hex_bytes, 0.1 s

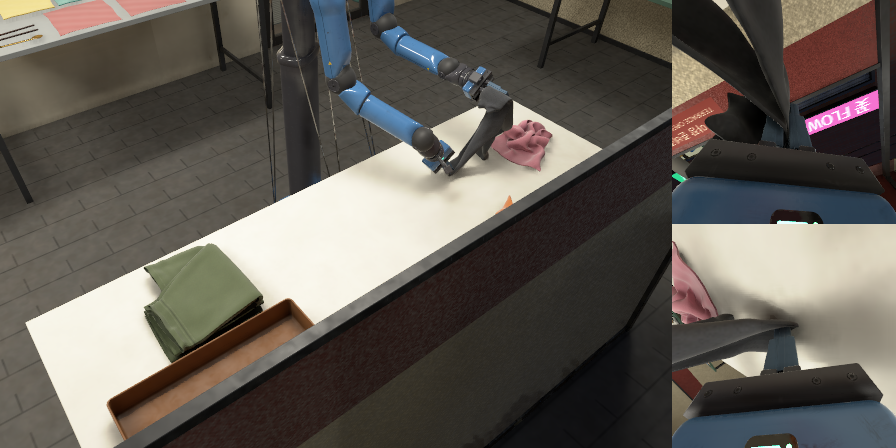R 385 1227 1554, 52 79 33, -66 62 -42, 0. L 522 959 1582, 65 1 -76, 62 -59 52, 10. Base. Camera 1246, 0 69 72, 100 0 0

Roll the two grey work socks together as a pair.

800800800800800800FFF800800800800800800E70800800800
